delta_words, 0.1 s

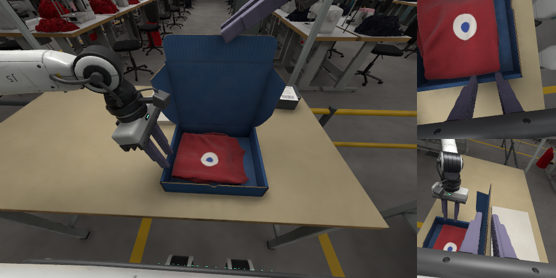R 40 80 367, -82 57 9, 5 -9 99, 19. L -124 360 245, 21 98 -1, -5 0 -100, 36. Base. Head 3 49. Camera 1258, 0 75 66, 100 0 0

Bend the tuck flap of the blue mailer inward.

R left 1 down 14 away 2 tipaway 0 close 5 L down 2 tipaway 0 open 1 B500500500 E501500
